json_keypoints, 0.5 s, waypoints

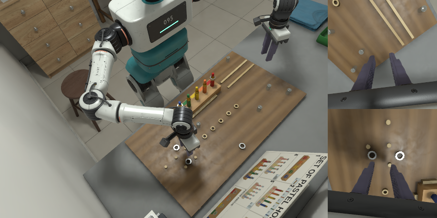R 520 -250 89, -1 0 -100, -99 15 1, 40. L 453 300 174, 0 0 -100, -90 45 0, 36. Base. Camera 809 -448 970, -48 24 -84, 62 77 -14
{"right": {"points": [521.1, -250.7, 209.3, 549.8, -254.7, 89.1, 490.9, -245.7, 89.5]}, "left": {"points": [452.7, 300.8, 294.2, 428.0, 312.7, 174.1, 477.8, 287.9, 174.3]}, "base": [0.0, 0.0, 0.000]}

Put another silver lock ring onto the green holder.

{"right": {"points": [549.8, -268.3, 177.3, 577.7, -259.1, 57.2, 521.0, -277.6, 57.4]}, "left": {"points": [452.8, 301.1, 294.4, 428.0, 313.0, 174.3, 477.8, 288.2, 174.5]}}
